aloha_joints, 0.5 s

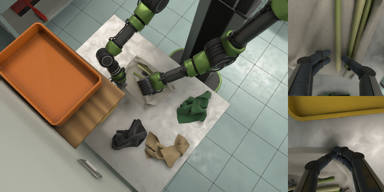R joints 6 7 64 39 -78 73, 472 -198 842, 0 -3 -100, 0 -100 3, 0, tips 0 -6 145, 12 3 146, -12 4 147. L joints -34 17 49 25 -102 34, 359 -32 841, -7 -1 -100, -100 -4 7, 26, tips 0 22 145, 12 -21 147, -12 -21 147. Torso joints 842. Base. Camera 729 210 2141, -21 -19 -96, -66 75 0
[-0.599, 0.291, 0.852, 0.441, -1.779, 0.589, 0.20, 0.000, 0.022, 0.145, 0.012, -0.021, 0.147, -0.012, -0.021, 0.147, 0.104, 0.115, 1.120, 0.681, -1.368, 1.276, 0.00, 0.000, -0.006, 0.145, 0.012, 0.003, 0.146, -0.012, 0.004, 0.147, 0.842, 0.000, 0.000, 0.000]

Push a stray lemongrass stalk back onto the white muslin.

[-0.599, 0.287, 0.860, 0.442, -1.781, 0.591, 0.20, 0.000, 0.022, 0.145, 0.012, -0.021, 0.147, -0.012, -0.021, 0.147, 0.104, 0.115, 1.120, 0.681, -1.368, 1.276, 0.00, 0.000, 0.019, 0.130, 0.012, -0.016, 0.136, -0.012, -0.016, 0.136, 0.842, 0.000, 0.000, 0.000]
